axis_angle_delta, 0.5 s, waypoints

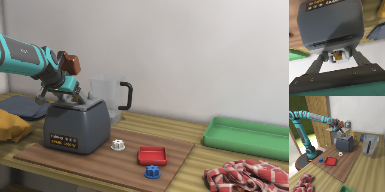R 678 -95 199, 69 -26 -68, 36 93 0, 87. Camera -452 -322 539, 96 -3 -28, -2 -100 3

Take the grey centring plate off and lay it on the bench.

position: 0.0 0.0 4.0; rotation: 0.04 -0.15 -0.99 0.5; gripper: 7.7
